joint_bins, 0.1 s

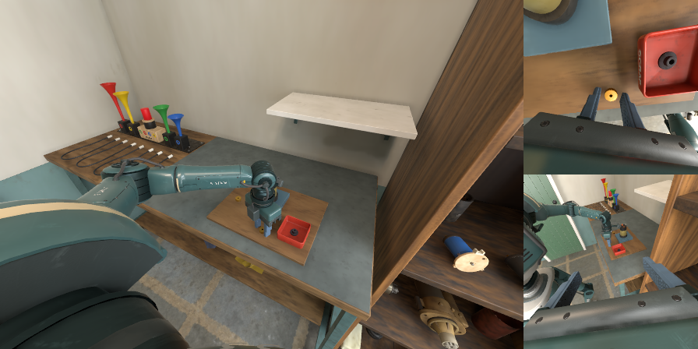R joints 32 56 4 114 -58 87 -39, 384 -227 356, 13 89 -43, 99 -11 7, 110. L joints 58 55 -72 104 -110 86 30, 436 268 33, 0 0 -100, -28 -96 0, 35. Torso joints 447. Base. Head 34 36. Camera 102 48 537, 67 45 -59, 55 -83 0

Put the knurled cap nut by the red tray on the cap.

128 128 128 128 128 128 128 255 128 128 128 128 128 128 128 80 128 128 128 128 128 128
